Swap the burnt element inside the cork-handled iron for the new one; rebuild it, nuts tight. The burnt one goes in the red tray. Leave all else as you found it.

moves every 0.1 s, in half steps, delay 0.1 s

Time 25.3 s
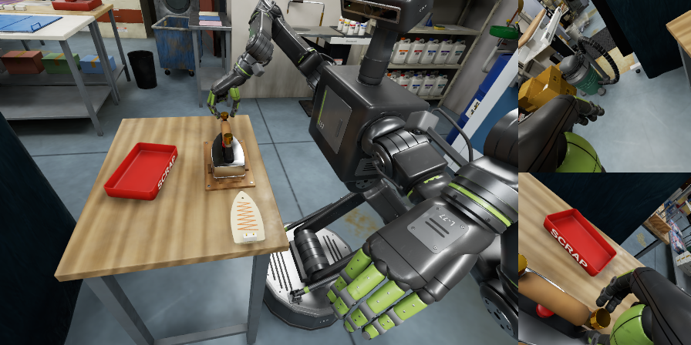C540 R475598436500600500400500502031t515524624i524570625m506570625r490541561l478539556e502535509 L539577289500600500589500546096t515512623i521394624m504394625r487393622l472396602e603589289

R499500501500612500500r500500502e478452387
R500500503500614500500r500500502l500500502
R500498503501614499500r500500502l500500502e484480407
R500500503500610497500e500478417
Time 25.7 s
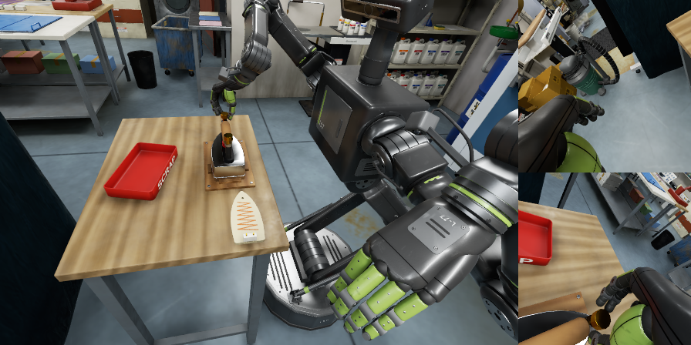C540 R475598436499600500435499576031t515524624i524570625m507570625r490541564l479539558e498527487 L539577288500600500589500546096t515512623i521394624m504394625r487393622l472396602e603589289

R499500501500610500500r500499501e503482428
R499498501500612500500r500499501
R500500503500612500500
R500500503500610500500e487514482
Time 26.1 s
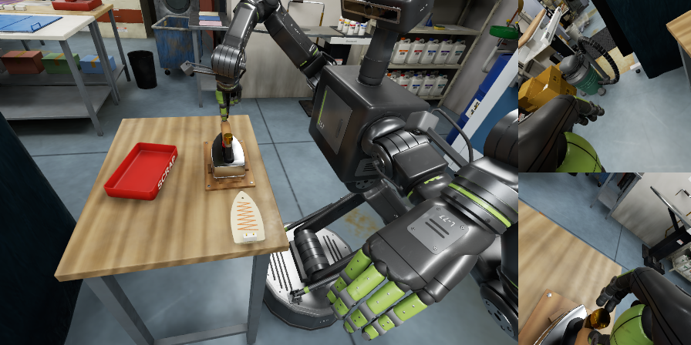C540 R475598435500600500513500599031t515524624i524570625m507570625r490540566l479539559e497527476 L539577288500600500589500546096t515512623i521394624m504394625r487393622l472396602e603589289

R500500503500608500500
R500500503500610500500
R501500504500612500500e488520536
R501498504499612501500e487528562
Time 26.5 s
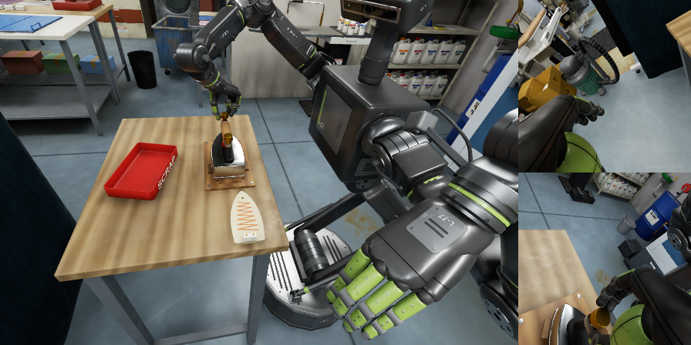C540 R475598435500600501582499557031t515524624i524570625m507570625r490540566l479539559e494530478 L539577288500600500589500546096t515512623i521394624m504394625r487393622l472396602e603589289

R501500504499610501500e489540584
R501500504500610500500e496544596
R501498504500610500500e510538602
R503498503500610500500e526530603
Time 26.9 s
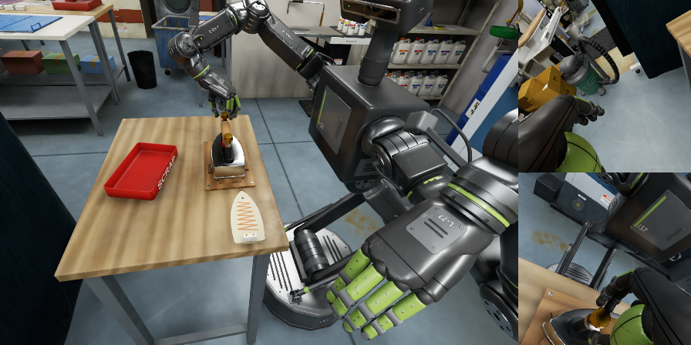C540 R475598436500600501598500478031t515524624i524570625m507570625r490540566l479539559e494538498 L539576289500600500589500546096t515512623i521394624m504394625r487393622l472396602e603589289

R503498503500610500500e540524600
R503498503499610501500e550518595
R504498501499606501500m500501500e552516584
R503498503499586499500e543514561
